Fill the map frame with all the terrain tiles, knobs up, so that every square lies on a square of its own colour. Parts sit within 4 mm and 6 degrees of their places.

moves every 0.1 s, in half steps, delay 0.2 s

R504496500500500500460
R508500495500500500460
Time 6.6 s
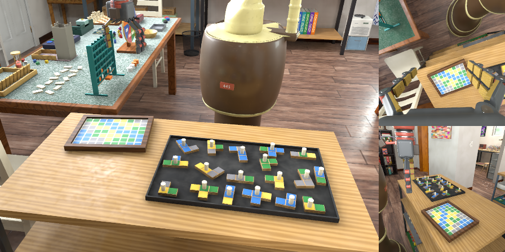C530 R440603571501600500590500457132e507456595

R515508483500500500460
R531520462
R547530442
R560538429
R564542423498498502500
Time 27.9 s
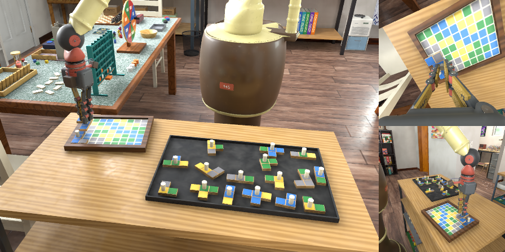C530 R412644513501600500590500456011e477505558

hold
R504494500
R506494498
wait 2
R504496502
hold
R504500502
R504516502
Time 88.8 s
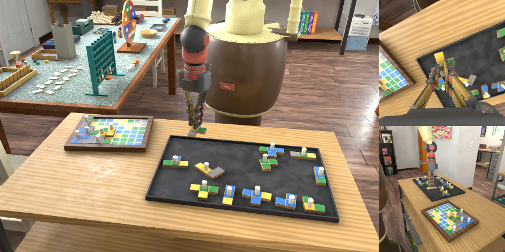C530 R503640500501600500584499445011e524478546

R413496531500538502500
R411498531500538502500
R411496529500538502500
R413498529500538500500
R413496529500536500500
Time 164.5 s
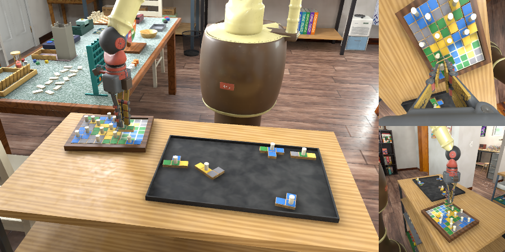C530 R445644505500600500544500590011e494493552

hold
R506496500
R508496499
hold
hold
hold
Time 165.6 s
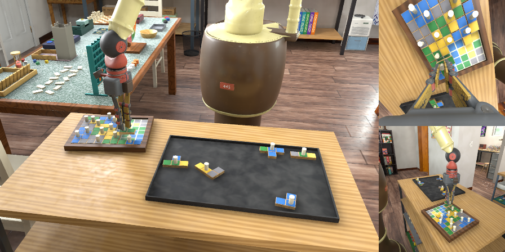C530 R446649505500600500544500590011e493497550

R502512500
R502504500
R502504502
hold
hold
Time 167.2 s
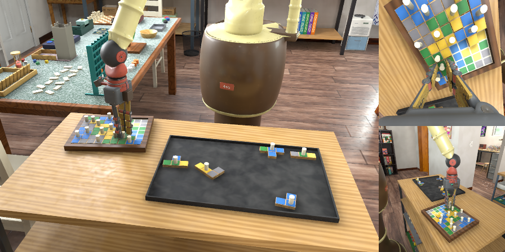C530 R446653504500600500544500590024e492499549

R536458497500500500504
R567470495
R593482491
R607490486
R615496487
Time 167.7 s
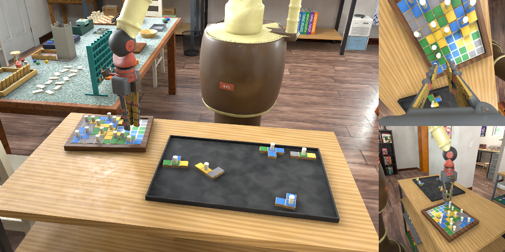C530 R458645503500600500544500590027e501490550

R617498489
R615496489500498498500
R615496489
R613498487
R615498487
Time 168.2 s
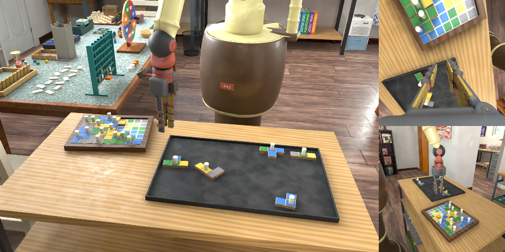C530 R488644500500600500543500590028e517484545

R615496487
R613496489
R613498491
R613498489
R613498487
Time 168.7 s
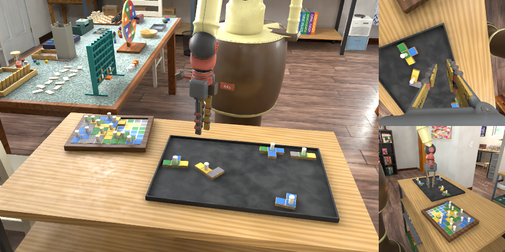C530 R519644496499600501543500590028e535481541

R613496487500498498500
R613498489
R613502489
R611508491498500496500
R607512490
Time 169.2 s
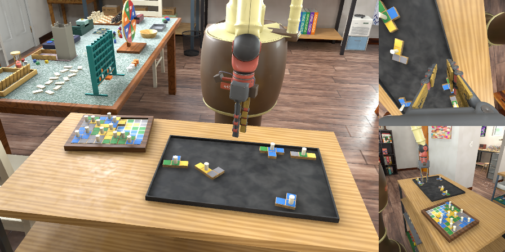C530 R550645493499600501542500591028e554480537

R593514491
R575514492500498498500
R551510494
R528504498
R512500499
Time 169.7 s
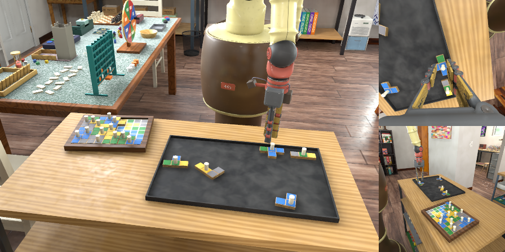C530 R572649490499600501542499591028e568484534

hold
hold
R500496502
hold
hold
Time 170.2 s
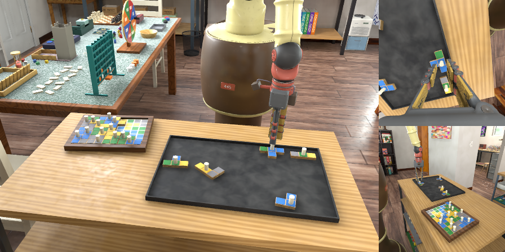C530 R574649490500600501541499591028e568484534

hold
R496498504
R494498504
R496496504
hold
hold
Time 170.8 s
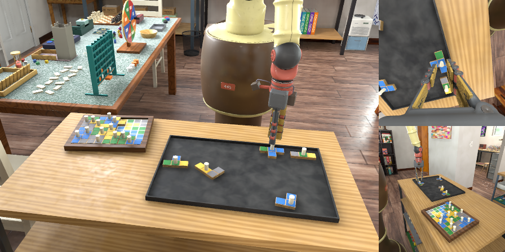C530 R573649490500600501542499591028e568484534

R500512502
R500526502
R500528504
R498520502
R498510504
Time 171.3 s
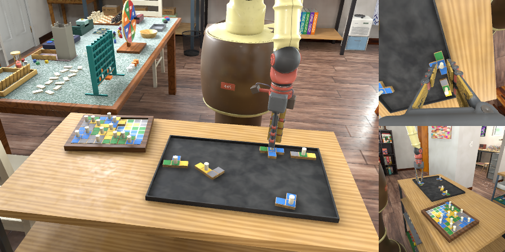C530 R573654490500600501542499591028e568488532

hold
hold
R500496502498500500472
hold
hold
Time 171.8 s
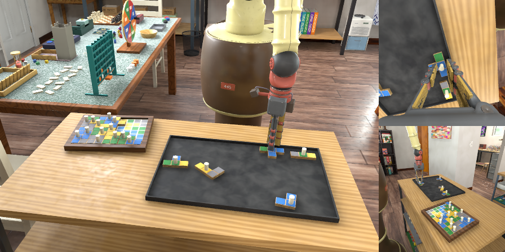C530 R573656490500600500542500591028e568489531

hold
hold
hold
hold
hold
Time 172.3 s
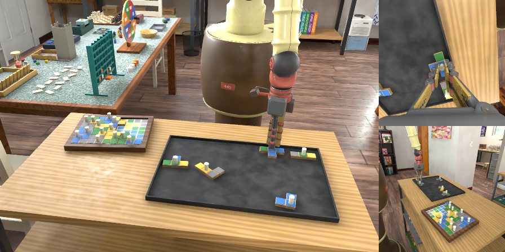C530 R573656490500600500542500591012e568489531

hold
hold
hold
hold
R500480502
R500462502
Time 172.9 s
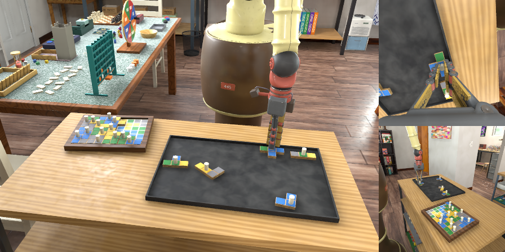C530 R573656490500600500542500591011e568489531

R498440502
R494432506502502500500
R475440508502510500500
R453460512502520500500
R424478516500528500500
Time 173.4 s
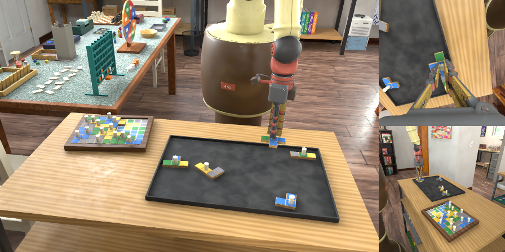C530 R571642491500600500544500590011e566479538

R404490518500534500500
R394496522500538500500
R392498523500538502500
R394498526500536502500
R394496524500536502500
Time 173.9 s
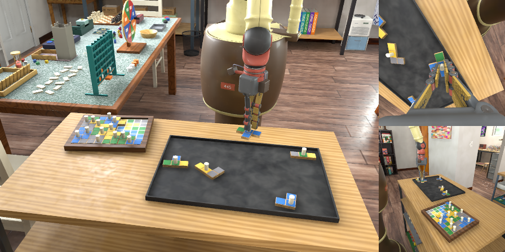C530 R547640495501600500569499572011e551476542

R394496524500538502500
R392498521502538502500
R392498523502538502500
R392498521500538502500
R392498523500536504500
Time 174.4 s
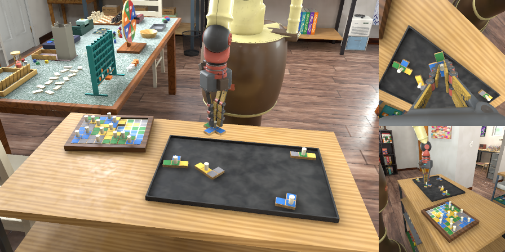C530 R519640500502600500590498544011e534477545

R392496523502536504500
R394496524502538502500
R392496521500538502500
R392500521500538502500
R392504521500536502500
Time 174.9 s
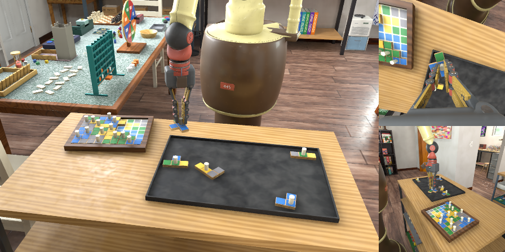C530 R490640506501600500599499511011e518479550

R398508522502536502500
R404512520500536502500
R422512516500530502500
R443510514500522502500
R463504507500514504500
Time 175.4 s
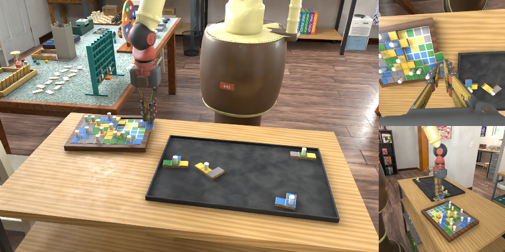C530 R464643511502600500598498479011e503485553

R482500505
hold
hold
hold
hold
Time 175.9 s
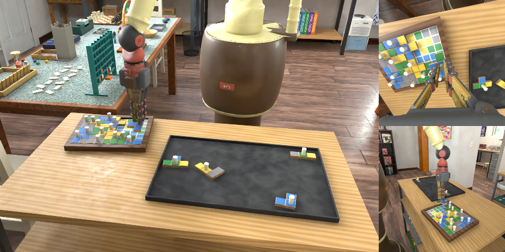C530 R459644511500600500596500473011e500487554

hold
R504498498
hold
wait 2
R502514502
R502532502
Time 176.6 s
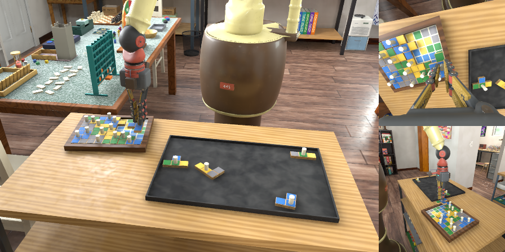C530 R459644511500600500596500473011e501487554

R502538500
R500528498
R502520500
R504512500
R504506500
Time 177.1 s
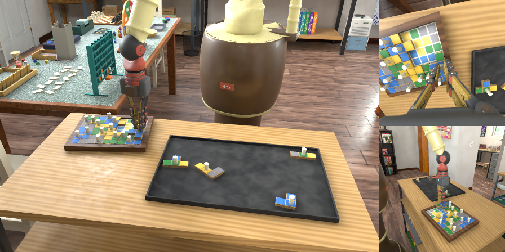C530 R459652511500600500596500473011e498494551

R504504500
hold
hold
R502500500500500500513
hold
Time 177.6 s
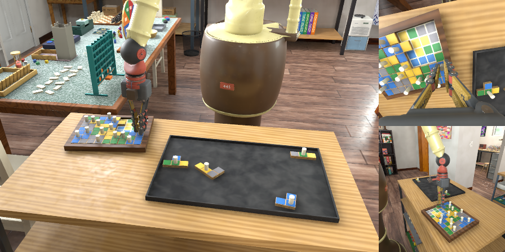C530 R459654511500600500596500473011e498495550

hold
hold
hold
R502496502
R502490504
R504478502
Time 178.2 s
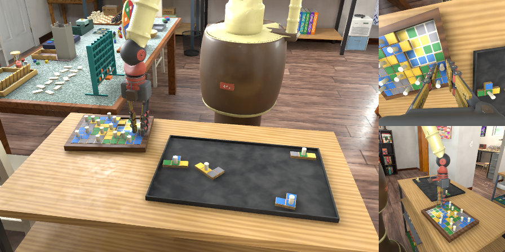C530 R459654510500600500596500473024e498495550

R506466498
R510456495
R528458482502498500504
R549468466502494500500
R570482449500492500500
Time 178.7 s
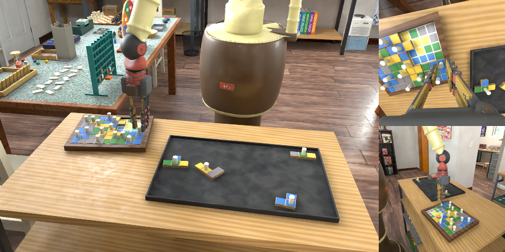C530 R460647510500600500596500473024e501489552

R581490440500492500500
R585496439500494498500
R585496437500494498500
R587498437498492498500
R587496439498492500500
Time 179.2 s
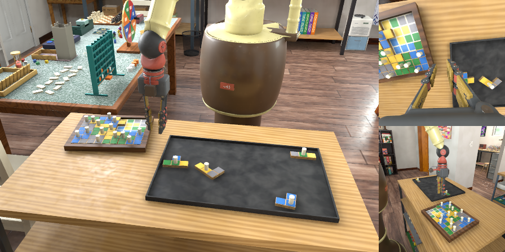C530 R480645495500600501598501479028e514487543

R585496439498492500500
R585496439498492498500
R585498439498494498500
R583498438500494498500
R583496438500492498500
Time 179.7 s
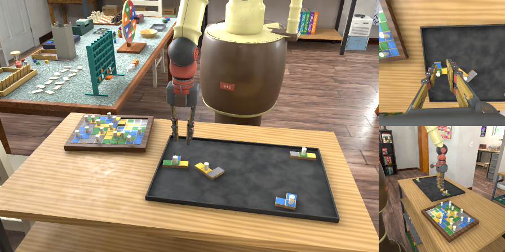C530 R503644478499600501599501487028e528489534

R585496439498492498500
R583496436498492498500
R583498440498492498500
R583496438498494498500
R585496439498494498500
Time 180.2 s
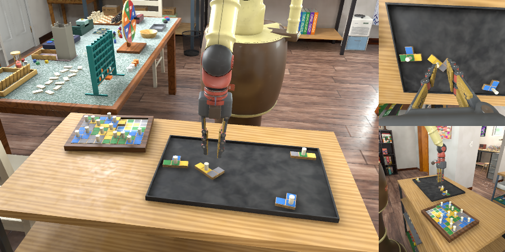C530 R526645461500600501600500493028e541494525

R585496439498492500500
R583496440498492500500
R583496438498492498500
R583502438498492498500
R581508440498492498500
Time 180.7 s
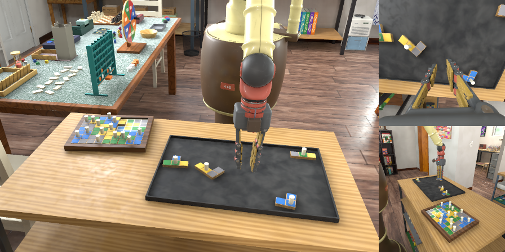C530 R548645444499600501600501500028e555501518

R579514444500494498500
R568514451498494500500
R555512462498494500500
R536508475
R519504487
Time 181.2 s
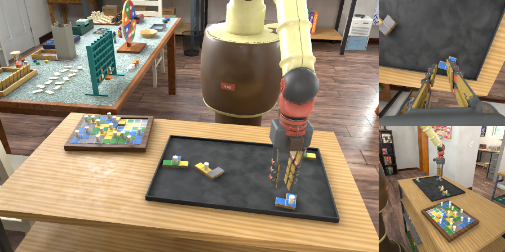C530 R569648428499600501600501507028e565514511

R508500495
hold
R500494502
hold
hold
